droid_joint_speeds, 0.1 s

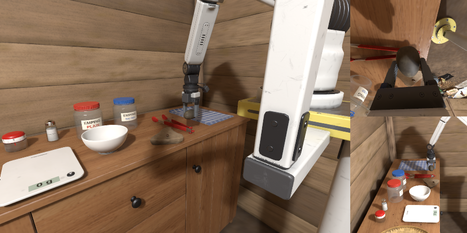R joints 17 44 109 -1 28 66, 515 -124 88, 0 0 -100, -99 -13 0, 48. Camera 9 393 287, 73 -62 -29, -65 -76 -1

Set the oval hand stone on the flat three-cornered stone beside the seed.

[-0.59, -0.06, 0.06, -0.06, 0.00, 0.46, 0.44]
